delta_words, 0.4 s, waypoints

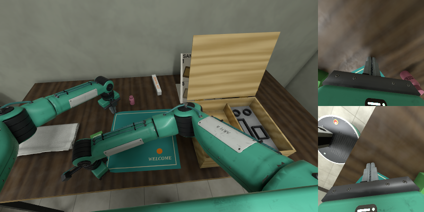R -251 675 201, 0 100 0, -76 0 65, 1. L -274 675 552, 0 100 0, 64 0 77, 3. Base. Head -6 49. Camera 687, 0 75 66, 100 0 0

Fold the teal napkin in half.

R right 17 up 31 away 4 ccw 2 close 1 L right 18 up 30 tipaway 1 cw 3 tipright 1 close 3 B500500500
